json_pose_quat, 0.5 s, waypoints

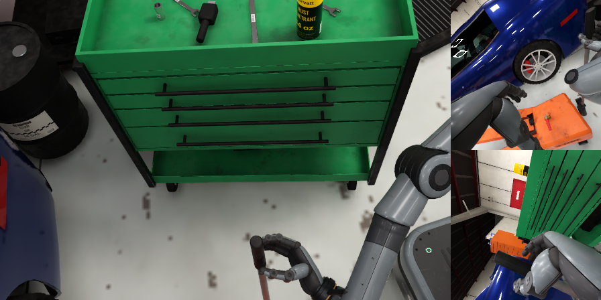R 705 -94 870, 89 -28 36, -23 -96 -18, 48, tips 16 14 124, 26 79 125, 6 78 124, -15 77 120. L 556 241 921, 0 0 -100, -100 0 0, 96, tips 17 13 122, 29 -106 123, 6 -107 125, -18 -107 121. Camera 753 204 1907, -4 -49 -87, -95 28 -12
{"right": {"position": [0.705, -0.094, 0.870], "rotation": [0.046, 0.547, -0.137, 0.825], "gripper": 0.048, "thumb": [0.016, 0.014, 0.124], "index": [0.026, 0.079, 0.125], "middle": [0.006, 0.078, 0.124], "ring": [-0.015, 0.077, 0.120]}, "left": {"position": [0.556, 0.241, 0.921], "rotation": [0.001, 0.707, -0.707, 0.000], "gripper": 0.096, "thumb": [0.017, 0.013, 0.122], "index": [0.029, -0.106, 0.123], "middle": [0.006, -0.107, 0.125], "ring": [-0.018, -0.107, 0.121]}}

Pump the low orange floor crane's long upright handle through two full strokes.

{"right": {"position": [0.640, -0.076, 0.843], "rotation": [0.046, 0.546, -0.138, 0.825], "gripper": 0.061, "thumb": [0.017, 0.008, 0.124], "index": [0.027, 0.086, 0.125], "middle": [0.006, 0.086, 0.124], "ring": [-0.016, 0.086, 0.120]}, "left": {"position": [0.557, 0.240, 0.921]}}
